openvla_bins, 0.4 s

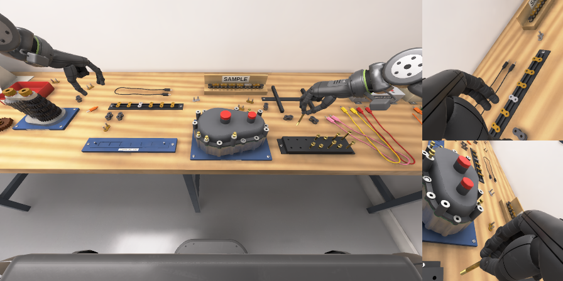R 295 -91 479, -9 54 83, -80 -54 26, 0, tips 14 36 103, 20 46 105, 6 49 105, -8 34 49, -18 34 44. L -360 -164 473, 1 60 80, -39 73 -56, 46, tips 13 -10 104, 20 -69 105, 5 -68 105, -8 -34 55, -18 -33 50. Base. Head 0 53. Camera 1350, 0 -60 -80

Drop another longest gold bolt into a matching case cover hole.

60 98 129 127 127 128 0 128 127 129 128 128 128 128 128 128 127 129 126 128 129 127 128 128 128 128 128 128 147 128 128 128 128 128 128 128 128 128 128 128 128 128 128 128 128 128 128 128 128
